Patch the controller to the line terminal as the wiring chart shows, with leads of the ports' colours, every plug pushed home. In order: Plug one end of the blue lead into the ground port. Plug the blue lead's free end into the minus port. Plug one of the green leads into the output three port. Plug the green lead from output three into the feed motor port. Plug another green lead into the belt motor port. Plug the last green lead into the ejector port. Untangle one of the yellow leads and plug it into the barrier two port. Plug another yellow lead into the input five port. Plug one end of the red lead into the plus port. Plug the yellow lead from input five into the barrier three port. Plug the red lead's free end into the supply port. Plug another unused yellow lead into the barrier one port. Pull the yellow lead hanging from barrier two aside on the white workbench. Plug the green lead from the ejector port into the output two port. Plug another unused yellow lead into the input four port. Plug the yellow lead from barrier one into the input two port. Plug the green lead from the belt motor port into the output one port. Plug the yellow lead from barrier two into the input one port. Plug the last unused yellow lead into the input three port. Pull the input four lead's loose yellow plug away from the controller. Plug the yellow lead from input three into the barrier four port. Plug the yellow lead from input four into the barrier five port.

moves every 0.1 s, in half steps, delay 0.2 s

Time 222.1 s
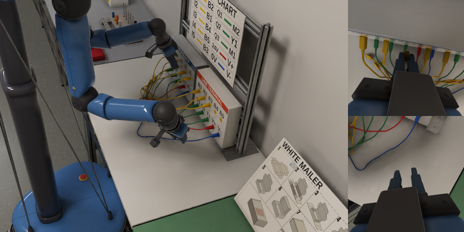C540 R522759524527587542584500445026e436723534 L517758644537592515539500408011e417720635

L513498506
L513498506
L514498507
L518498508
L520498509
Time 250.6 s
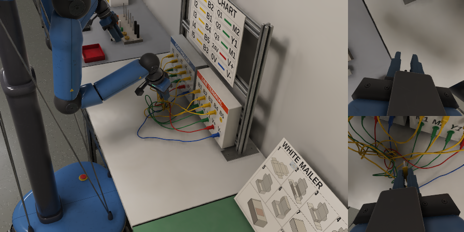C540 R510757581529590532573501431011e423723529 L449756696549587490480500402026e391723630

R522500477498512499500
hold
hold
hold
hold
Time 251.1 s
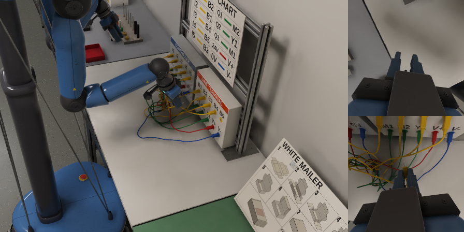C540 R520757571534591525559500419011e426723532 L449756696549587490480500402026e391723630

hold
hold
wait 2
R502498496
R511500490498502499500
R524500482498506499500
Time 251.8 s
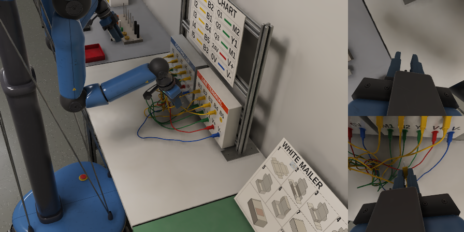C540 R520756571534591525559500419011e426723532 L449756696549587490480500402026e391723630

R536500475500510500500
R546498468500512500500
R549500466500512500500
R551500466498512499500
R549500466498512499500
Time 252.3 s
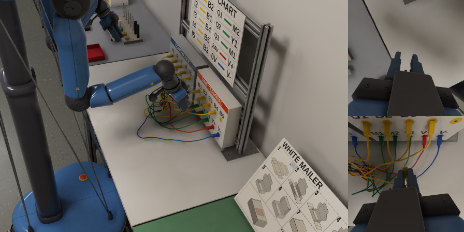C540 R527756566535591523554500416011e431723534 L449756696549587490480500402026e391723630

R547500467498512499500
R540500472498510499500
R529500480500506500500
R514500489
hold
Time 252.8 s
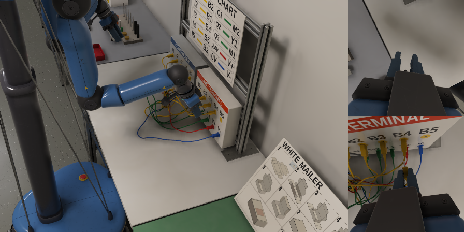C540 R540757558538591518544500410011e441723536 L449756696549587490480500402026e391723630

R501500498498500499500
hold
hold
R512500475500504500500
R525504452499508502500
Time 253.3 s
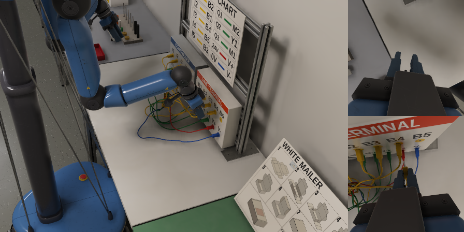C540 R542757556538591518543500410011e443723536 L449756696549587490480500402026e391723630

R539510463499506502500
R547512484497504501500
R531508495
R512502499
hold
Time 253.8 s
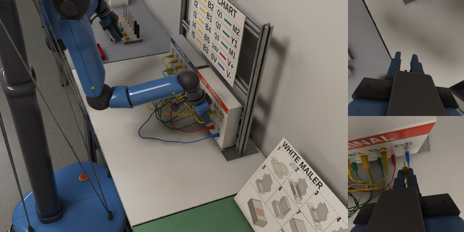C540 R550759550537591516539500408011e450722536 L449756696549587490480500402026e391723630

hold
hold
R499500497500500500500
R501500498
R504500500
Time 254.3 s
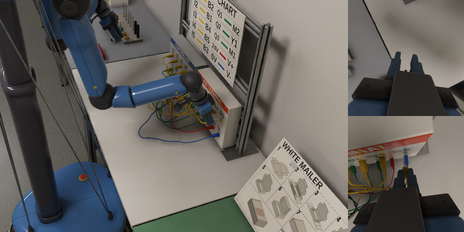C540 R551759550537591515538500408011e451722536 L449756696549587490480500402026e391723630

R508498502
R510496502497500501500
R510498502
R512500503
R512500503
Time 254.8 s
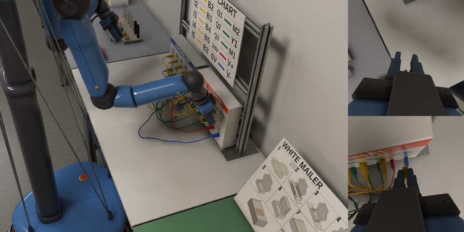C540 R553759550537592515538500407011e453721536 L449756696549587490480500402026e391723630

R511498505
R509498504
R510500502
R512500503
R513498506
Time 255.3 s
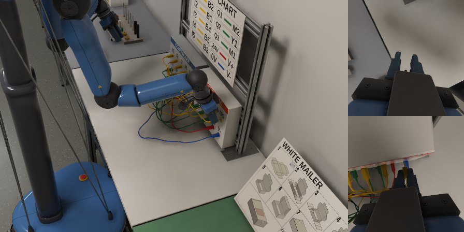C540 R555759551537592515538500407011e456721537 L449756696549587490480500402026e391723630

R514500507
R514500507 L502500501
R514500507
R518500508501498498500
R520500509
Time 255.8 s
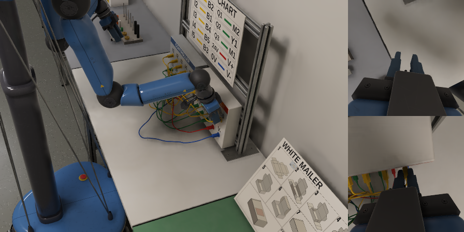C540 R557759552536592514537500407011e458720537 L449756696549587490479500402026e391723630

R520500509
hold
hold
R505500503
R498500499
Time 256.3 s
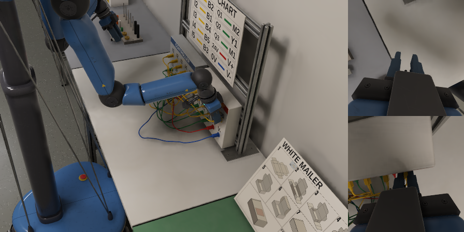C540 R559759552535593514538500407011e460720537 L449756696549587490479500402026e391723630

R497500501
R497500501
hold
hold
R497500501500498500515
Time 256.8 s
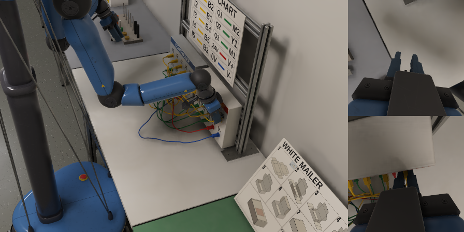C540 R559759552537592515538500407011e459720537 L449756696549587490480500402026e391723630

hold
hold
hold
hold
hold
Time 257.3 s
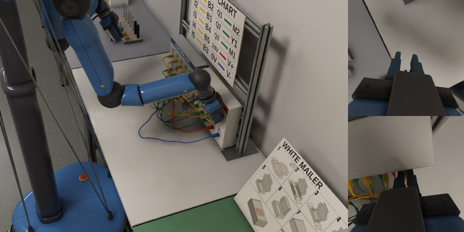C540 R558759552537592515538499407017e458720537 L449756696549587490480500402026e391723630

R500496500
R498484499
R493472497
R481468489
R465472479
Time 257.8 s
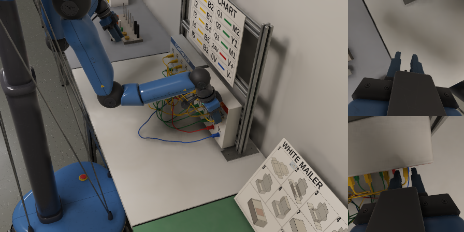C540 R558757552537592515538499408026e458720537 L449756696549587490480500402026e391723630

R450482470
R439492460
R426500450502494501500
R420506440501486498500
R425514438503470495500
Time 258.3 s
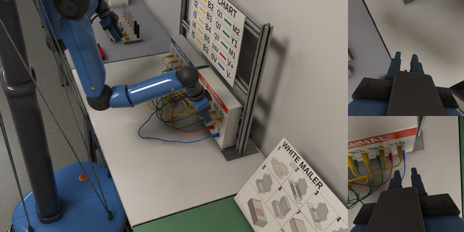C540 R545751544537592515539500408026e449722535 L449756696549587490479500402026e391723630

R432520442505452494500
R444524450506444492500
R456524457506446492500
R471520469504456495500
R481514480504468497500
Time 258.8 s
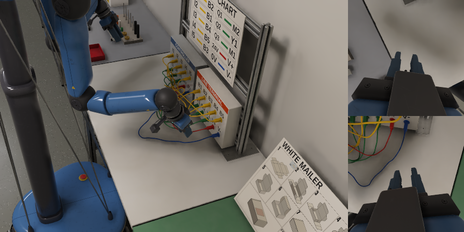C540 R526756529533588533571500430026e434723535 L449756696549587490479500402026e391723630

R489508490503482499500
R497502496
hold
hold
hold
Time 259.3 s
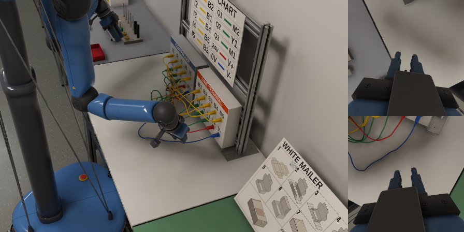C540 R522759525527587542584500446026e436723534 L449756696549587490480500402026e391723630

hold
hold
hold
hold
hold
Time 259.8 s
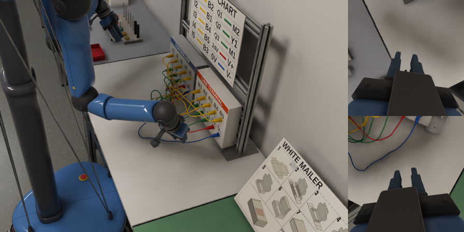C540 R523759525527587542584500445026e436723534 L449756696549587490480500402026e391723630

hold
hold
hold
hold
hold
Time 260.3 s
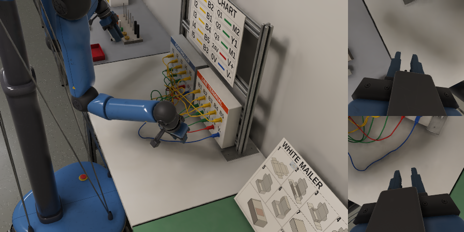C540 R522759525527587542584500445026e436723534 L449756696549587490480500402026e391723630

done
